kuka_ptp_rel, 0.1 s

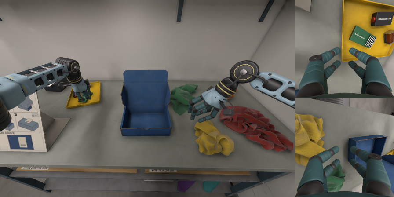R joints 95 66 -85 107 -66 82 131, 451 -202 966, -1 43 -90, -1 90 43, 24, tips 18 -20 131, 19 20 131, -19 20 131, -19 -20 131. L joints 102 38 -113 52 -80 71 32, 656 371 902, 24 8 -97, 91 32 25, 20, tips 18 18 131, 19 -18 131, -19 -18 131, -19 18 131. Torso joints 618. Base. Camera 139 0 1327, 76 0 -65, 0 -100 0

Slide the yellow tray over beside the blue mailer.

R: GRIP(24.4)
L: GRIP(20.7)
